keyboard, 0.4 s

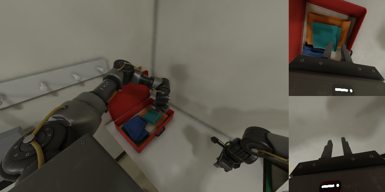R 412 630 197, 5 99 10, 73 -10 67, 30. L 122 576 526, 6 96 29, 76 14 -63, 28. Base. Head 38 38. Camera 1527, 0 62 79, 100 0 0

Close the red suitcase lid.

L> a2 r9 w1 j1 z6
